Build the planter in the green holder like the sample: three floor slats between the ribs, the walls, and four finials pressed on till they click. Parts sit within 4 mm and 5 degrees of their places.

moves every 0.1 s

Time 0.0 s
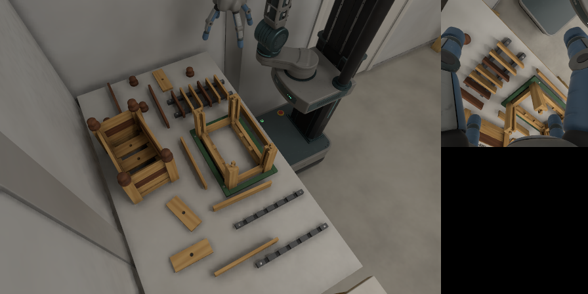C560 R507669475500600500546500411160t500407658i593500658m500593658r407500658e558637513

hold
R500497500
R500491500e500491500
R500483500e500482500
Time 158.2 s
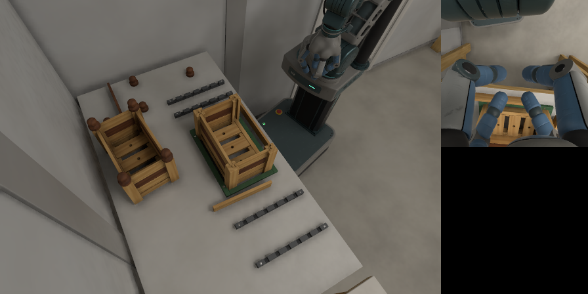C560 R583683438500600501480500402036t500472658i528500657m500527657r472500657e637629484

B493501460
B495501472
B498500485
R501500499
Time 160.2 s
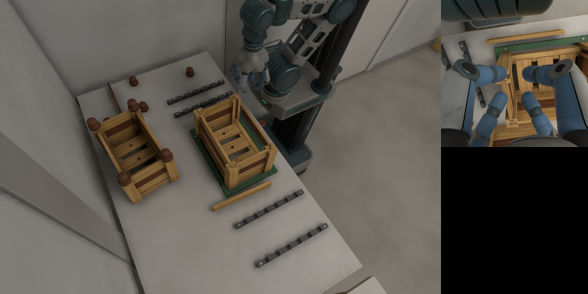C560 R521683420500600501458501409036t500472658i528500657m500527657r472500657e587629453

B525499492
B512500498
hold
hold
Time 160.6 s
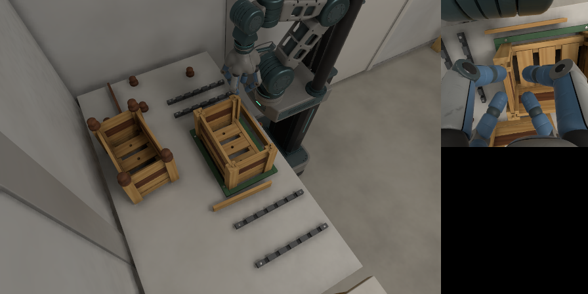C560 R517682418500600501457500410036t500472658i528500657m500527657r472500657e580629450

hold
hold
hold
hold
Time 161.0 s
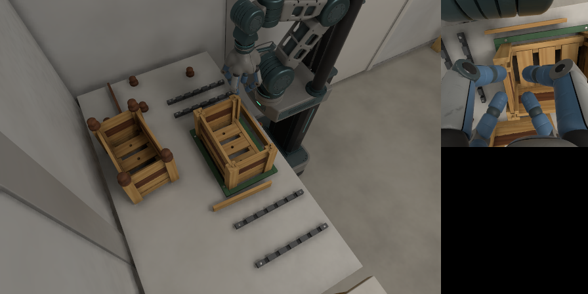C560 R517683418500600501457500410036t500472658i528500657m500527657r472500657e580629450

hold
R499499500
R498498499
R497496498500499501500e495501505
R496495497499499502500e494502508
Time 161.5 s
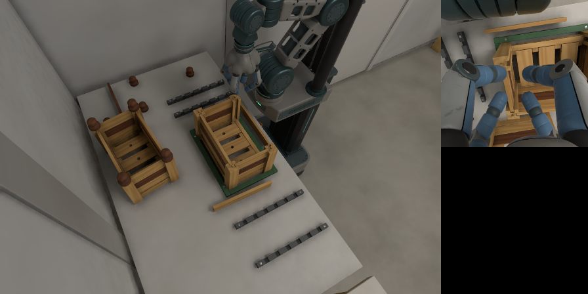C560 R516682417499600501457500410036t500472658i528500657m500527657r472500657e579629451

R495494497e493501509
R495493496499499501500e491500509
R494491496499499502500e489501511
R493490496498499502500e488501513
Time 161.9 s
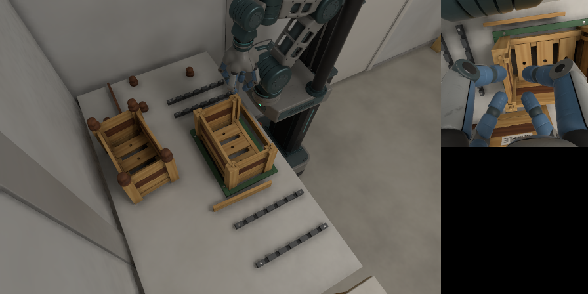C560 R514679416497600499458498409036t500472658i528500657m500527657r472500657e575629455

R493489496498498502500e486501514
R494489495498498502500e484502516
R494487495497498503500e483502518
R495486496497498502500e480502520
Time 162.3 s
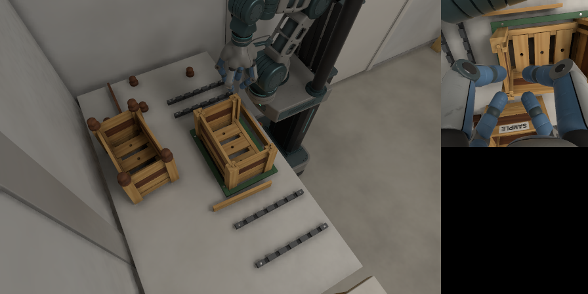C560 R512674414494600496461494408036t500472658i528500657m500527657r472500657e569630461

R496485496496498502500e478502521
R496485496495498502500e477502522
R497484498495497501500e475502523
R499484499495497500500e473502523
